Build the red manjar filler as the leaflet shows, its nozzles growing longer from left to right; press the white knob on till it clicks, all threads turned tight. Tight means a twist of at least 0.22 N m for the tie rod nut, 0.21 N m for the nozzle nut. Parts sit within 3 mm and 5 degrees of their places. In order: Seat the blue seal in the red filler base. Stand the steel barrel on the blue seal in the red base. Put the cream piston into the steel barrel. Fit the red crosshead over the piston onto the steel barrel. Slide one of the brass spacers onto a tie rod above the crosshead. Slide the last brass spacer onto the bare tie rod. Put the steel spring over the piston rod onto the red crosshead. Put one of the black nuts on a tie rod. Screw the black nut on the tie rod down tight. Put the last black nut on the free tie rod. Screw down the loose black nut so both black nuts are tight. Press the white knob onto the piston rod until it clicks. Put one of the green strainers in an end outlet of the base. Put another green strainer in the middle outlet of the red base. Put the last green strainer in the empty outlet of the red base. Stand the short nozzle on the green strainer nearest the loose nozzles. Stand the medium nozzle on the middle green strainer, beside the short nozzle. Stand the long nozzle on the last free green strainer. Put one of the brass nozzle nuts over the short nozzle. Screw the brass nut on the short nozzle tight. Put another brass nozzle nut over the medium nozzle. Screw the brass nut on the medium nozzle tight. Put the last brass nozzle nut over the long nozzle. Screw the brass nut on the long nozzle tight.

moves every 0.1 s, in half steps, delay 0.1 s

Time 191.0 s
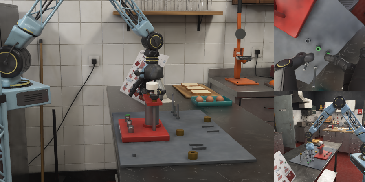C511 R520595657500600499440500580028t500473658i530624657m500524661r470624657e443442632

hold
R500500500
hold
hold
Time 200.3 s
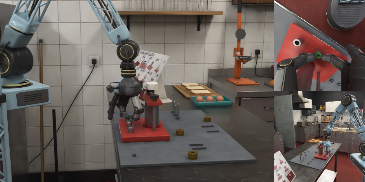C511 R494599597500600500441500581012t500479658i530594676m500514661r470594676e428435608

Rt500498500m500502500
Rt500497500i500511494m500506500r500511494
Rt500494500i500520489m500509500r500520489
Rt500494500i500520489m500509500r500520489
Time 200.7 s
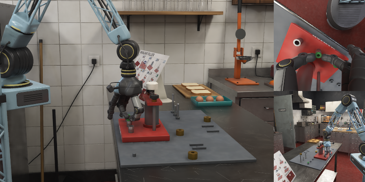C511 R494599597500600500441500581017t500477658i530599674m500517660r470599674e428435608

Rt500496500i500515490r500515490
Rt500499500i500512491r500512491
Ri500509492r500509493
Rt500501500r500507495
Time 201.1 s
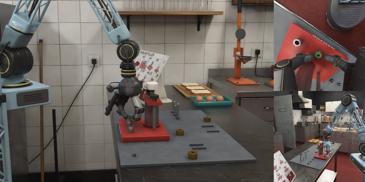C511 R494599597500600500441500581029t500472658i530620661m500524661r470620661e428435608

Ri500503497
hold
R500496500r500501499
R500484500
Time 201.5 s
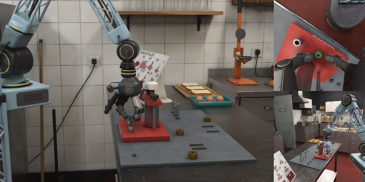C511 R494599597500600500441500581028t500473658i530624657m500525661r470624657e428435608

R500468500i500501500
R500440500
R500416500
R498398501
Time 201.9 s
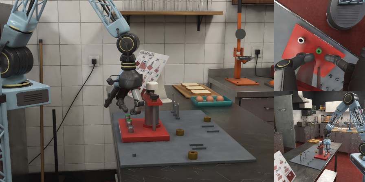C511 R494589597501600500441500581028t500473658i530625656m500525661r470624657e423432609

R499394503
R501392504
R503396509501498502500
R512412534501492502500
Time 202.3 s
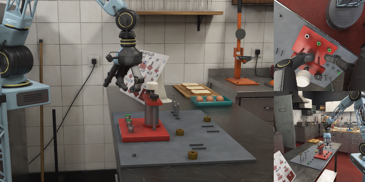C511 R494567598501600500441501581028t500473658i530625657m500525661r470624657e407425615

R520440565501488502500
R529488585501484502500
R533526595500482500500
R533548595500480500500
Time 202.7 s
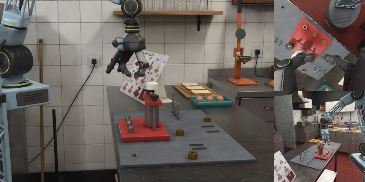C511 R499558612500600500433500575028t500473658i530625657m500525661r470624657e402423620

R531550595500480500500
R529550596500482500500
R530550593502482499500
R530550593502482499500
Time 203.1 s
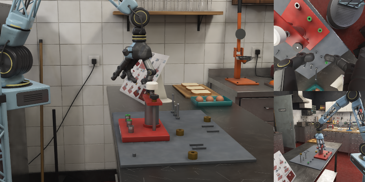C511 R505569632500600499424500565028t500473658i530625657m500525661r470624657e414427622

R530550593502482499500
R530550593501480497500
R528550594499480498500
R530550593500482500500
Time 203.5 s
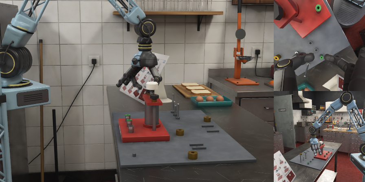C511 R512579652500600500415500553028t500473658i530625657m500525661r470624657e427432626

R528552588502484499500
R522560569502486499500
R514564546501490497500
R508554523
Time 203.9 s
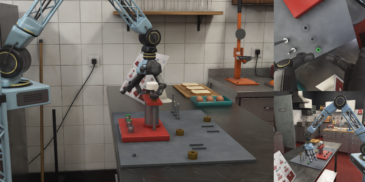C511 R517591668499600500410499543028t500473658i530625657m500525661r470624657e441441632

R502536506
R497514499
R497504499
hold
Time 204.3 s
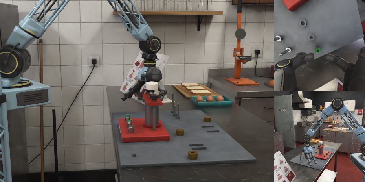C511 R518598670500600500409500542028t500473658i530625657m500525661r470624657e446445635

hold
R501510497
R501520497
R501534497
R501538497
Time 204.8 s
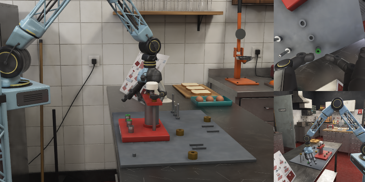C511 R518600670500600500409500542028t500473658i530625657m500525661r470624657e448446635

R501532497
R499518498
R498506501
hold
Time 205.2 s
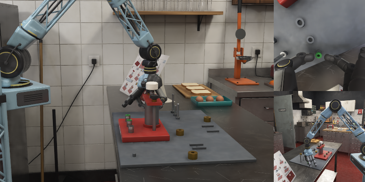C511 R518607669500600500409500542028t500473658i530625657m500525661r470624657e451449635

hold
hold
Rt500502500m500498500
Rt500505500m500494500
hold
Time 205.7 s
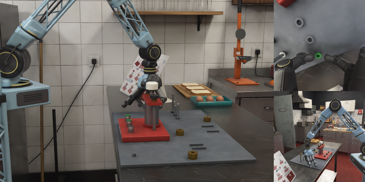C511 R518607670500600500409500542027t500474658i530625657m500524661r470624657e451449635

Rt500504500m500494500
Rt500503500m500494500
Rt500503500m500494500
Rt500503499m500494499
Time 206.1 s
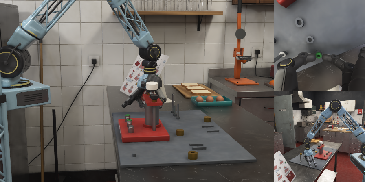C511 R518607670500600500409500542015t500478658i530625657m500517661r470624657e451449635

Rt500499499m500494499
Rt500501499m500498499
Rt500503498i500497503m500495497r500496504
R500498500i500494505r500493506
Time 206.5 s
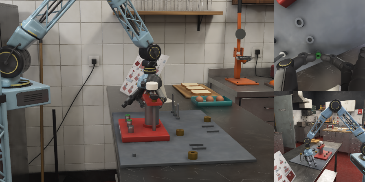C511 R518607670500600500409500542012t500478658i530625657m500513661r470624657e451449635

R500488500t500505498i500492506m500495497r500493506
R500472500i500493506r500494505
R499448498i500492506r500494505
R499426496t500504498i500492506
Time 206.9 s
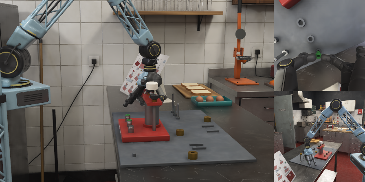C511 R518603670500600500409500542011t500479658i530617663m500514660r470617664e450448635

R499408490i500496503r500498502
R495400479501502502500i500497502
R489406455501506502500
R483420434500510500500
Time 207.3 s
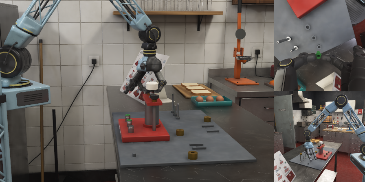C511 R517583666500600500410500543011t500479658i530611668m500514660r470613667e439439631

R479438416498512501500
R476454407499514503500
R476464400501514502500i500499501
R476466398501514502500
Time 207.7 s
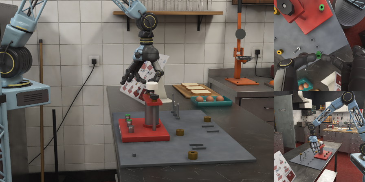C511 R513571648500600500414500552011t500479658i530610669m500514660r470612667e425431625

R476464398498514501500
R476466398498514501500i500502499
R476468398498514501500
R476466398500514500500i500503498
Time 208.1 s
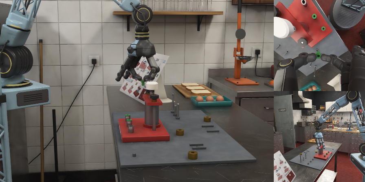C511 R507563626500600500420500560011t500479658i530610669m500514660r470612667e415427620

R476466400500512500500i500503498
R476466398499514503500
R476466398499514503500
R476468398498514501500
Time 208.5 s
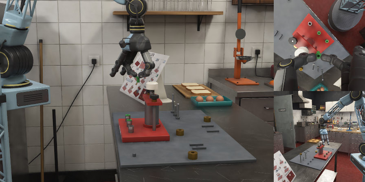C511 R502556605500600500427500568011t500479658i530613667m500514660r470612667e406424617

R476478398498514501500
R477494402500514500500
R483530421500510500500
R487562443498508501500
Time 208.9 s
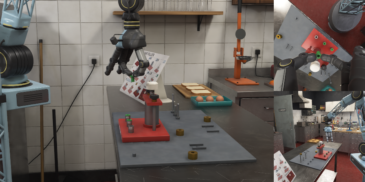C511 R497553584500600501434500575011t500479658i530614666m500514660r470612667e402423614

R494582470
R498590488
R499592498
R501590502
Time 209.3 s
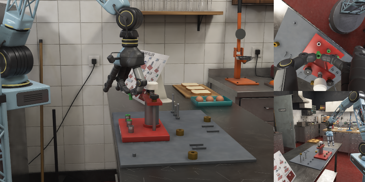C511 R496571578500600500436500577011t500479658i530614666m500514660r470612667e410427608

R499588503
R501580502
R500560500
R500540500
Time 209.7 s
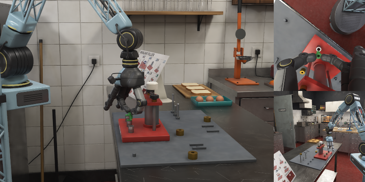C511 R496589578499600500436500576011t500479658i530614666m500514660r470612667e421433603

R498518501
hold
R500498500
hold
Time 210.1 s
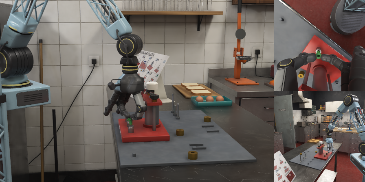C511 R496592578500600500435500576011t500479658i530614666m500514660r470612667e424435601

hold
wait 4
R501504502
R501508502
R501508502
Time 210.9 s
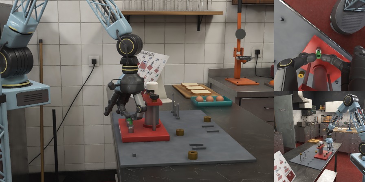C511 R496593578500600500435500576011t500479658i530614666m500514660r470612667e424435601

R500506500
R500504500
R500504500
R500504500
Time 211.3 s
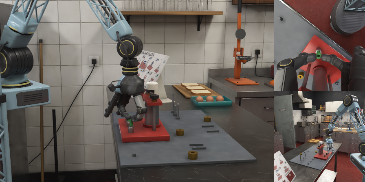C511 R496594578500600500435500576011t500479658i530614666m500514660r470612667e425435601

R498504501
R498506501
R500506500
R500506500
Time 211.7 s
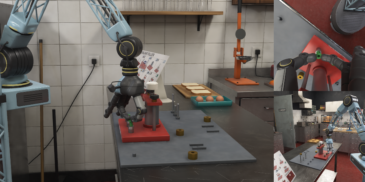C511 R496595578500600500435500576011t500480657i530614666m500515661r470612667e426436601

hold
Rt500502501m500493497
hold
hold
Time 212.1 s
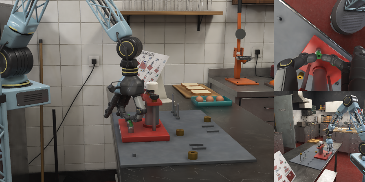C511 R496595578500600500435500576011t500481657i530614666m500515661r470612667e426436600

R500498500
R500492500
R500492500503500503500m500492496
R502492499506500506500
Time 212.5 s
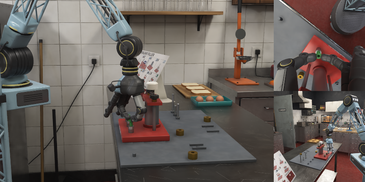C511 R496594578500600500435500576011t500480659i530614666m500514661r470612667e425435601

R503494497510500511500t500503498i500499500r500501499
R503496497511500513500
R504498499510500511500
R502500499507500508500i500495503r500502498
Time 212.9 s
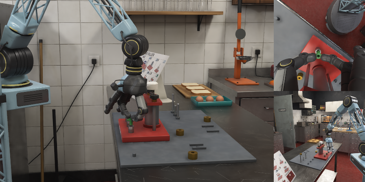C511 R496593578492599507436490576011t500479659i530612667m500514661r470610669e427437597

Ri500493504
hold
R498498501i500494503
hold
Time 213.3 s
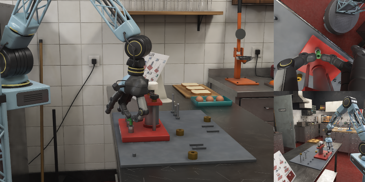C511 R496593578489599509436486576011t500479659i530606671m500514661r470607671e429439595

hold
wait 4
R502502499
R502504499
R502504499
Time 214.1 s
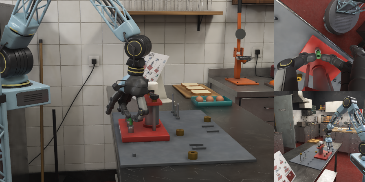C511 R496593578489599509436486576011t500479659i530603672m500514661r470607671e429439595

R500504500
R500504500
R500506500
hold
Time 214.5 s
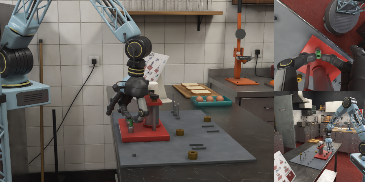C511 R496594578489599509436486576011t500479659i530603672m500514661r470607671e429439595

R498504501
R498504501
R500506500
hold
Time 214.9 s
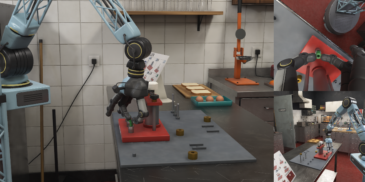C511 R496595578489599509436486576011t500479659i530603672m500514661r470607671e430440595

hold
hold
hold
R498506501
R496514501
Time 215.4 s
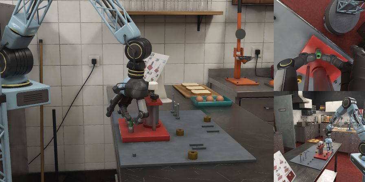C511 R496595578489599509436486576011t500479659i530603672m500514661r470607671e430440595

R498518501
R498518501
hold
hold
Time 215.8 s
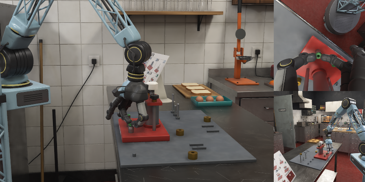C511 R496598578489599509436486576011t500479658i530603672m500514661r470607671e432441594

R500502500
hold
Rt500503499m500495497r500505497
R500500500t500501500m500498499r500502499
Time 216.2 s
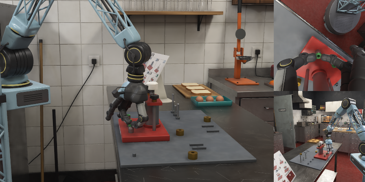C511 R496599578490599509436486576011t500479658i530603672m500514661r470607671e432441594

Rt500499500m500500499r500501500
Rm500501500r500499501
Rt500498500
Rt500498500m500502500
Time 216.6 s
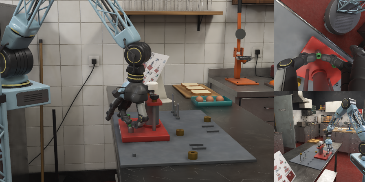C511 R496599578490599509436486576012t500479658i530603672m500514660r470608671e432441594

Rt500495500m500504500
Rt500493501i500507496m500507500r500506496
Rt500495501i500513492r500511492
Rt500499500i500517489r500513490
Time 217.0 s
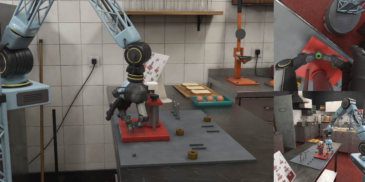C511 R496599578489599509436486576019t500475658i530604671m500518661r470607671e432441594

Rt500502500i500514490r500510492
Rt500503500i500509493r500509492
R500498500i500505496r500508493
R500490500i500503497r500505496
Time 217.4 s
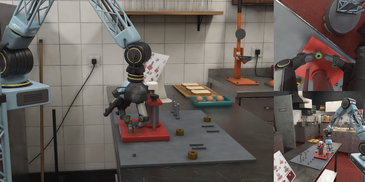C511 R496599578489599509436486576024t500475658i530621660m500522661r470618663e432441594

R500480500r500505496
R500476500r500504496
R498478501
R500488500i500503497r500503497
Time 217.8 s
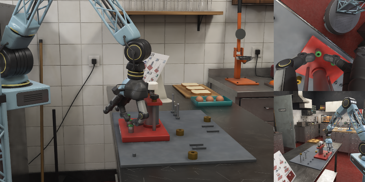C511 R496595578490599509436486576022t500476658i530620661m500522661r470623659e430440595

R500496500i500503497
Ri500503497
Ri500503497
Ri500505496
Rt500492508m500508507
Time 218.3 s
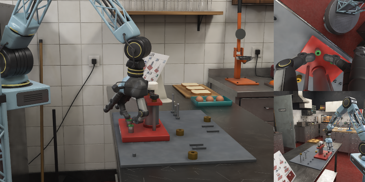C511 R496594578489599509436486576023t500476658i530618663m500522661r470622659e429439595

Rt500474518m500529517
Rt500448520i500505495m500547519
Rt500445512i500503497m500554511
Rt500454501
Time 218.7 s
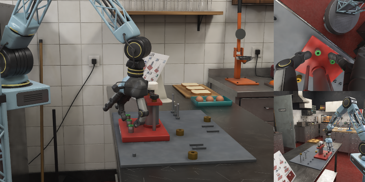C511 R496594578489599509436486576069t500455675i530623659m500547677r470622659e429439595

Ri500504496m500525497
Rt500487496
hold
R500498500t500500499i500503497m500499499r500502498
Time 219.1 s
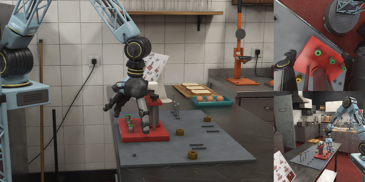C511 R496594578489599509436486576152t500410676i530622659m500589679r470622659e429439595

R500486500t500504500m500494500
R500470500t500507500m500491500
R498444501t500509500m500490500
R499420503t500511500m500490500
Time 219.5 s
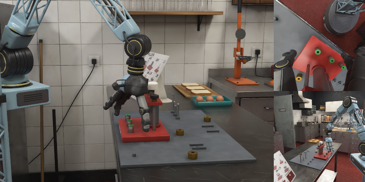C511 R496591578490599509436486576148t500413676i530621660m500584678r470621660e427438596

R501402502t500509500m500490500
R500396500t500508500m500490500
R500392500t500506500m500489500
R501392502t500506499m500489499
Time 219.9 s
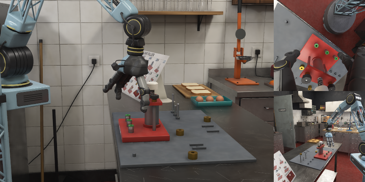C511 R496572578490599509436487576124t500424676i530621660m500571678r470621660e417431602

R504394511t500507499m500489499
R515402525500500500500t500508500m500489500
R532430550499502498500t500508500m500489500
R546464573497502499500t500509500m500489500
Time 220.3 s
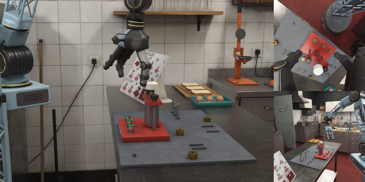C511 R497549580490599509436487576103t500431676i530621660m500558678r470621660e408426608

R555498587497502499500t500509500m500488500
R557520590497500499500t500509500m500488500
R555530591497500497500t500509500m500488500
R554530589499502496500t500509500m500488500
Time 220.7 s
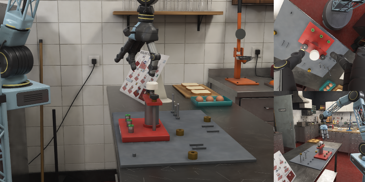C511 R508546597492599507437489577081t500440676i530621660m500545678r470621660e412427612

R556530589498502494500t500509500m500488500
R556530589498502494500t500510500m500488500
R557530590t500511500m500489500
R554530589497502497500t500512500m500495500
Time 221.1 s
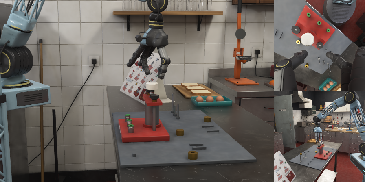C511 R520553616494600505438493578057t500450676i530621660m500531678r470621660e421430616

R555530587496502495500t500512500m500496500
R556528589498500494500t500512500
R554530589498500494500t500512499
R553532587498502494500t500503499i500503497m500496499
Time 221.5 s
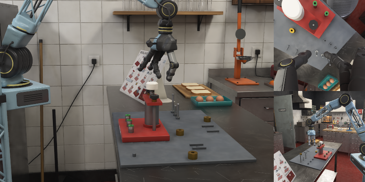C511 R532559635496600502439496579038t500463676i530621660m500524678r470621660e433436621

R550542582499502496500t500512496i500501499m500481493r500501499
R546552573499500496500t500502500i500504497m500501500r500503497
R536570555499500496500t500503501m500505502
R524580540t500501502
